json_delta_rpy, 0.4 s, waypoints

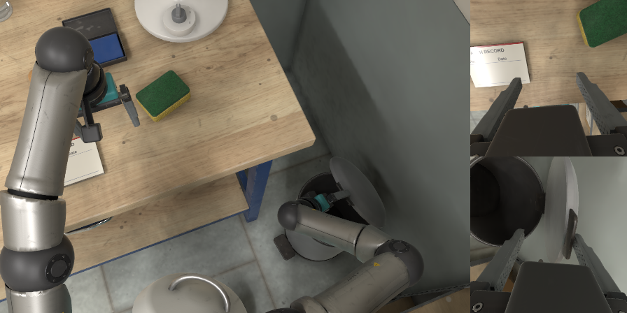R 274 -496 541, 10 -71 -70, 10 -69 72, 70. L 461 -29 996, 0 0 -100, 0 -100 0, 80. Camera 82 -114 1708, 33 -14 -93, -35 -94 1

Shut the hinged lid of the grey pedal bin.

{"right": {"position": {"x": -8.2, "y": 46.3, "z": -71.5}, "rotation": {"roll": -3.3, "pitch": -3.6, "yaw": 3.2}}, "left": {"position": {"x": 0.0, "y": -0.1, "z": 0.1}}}
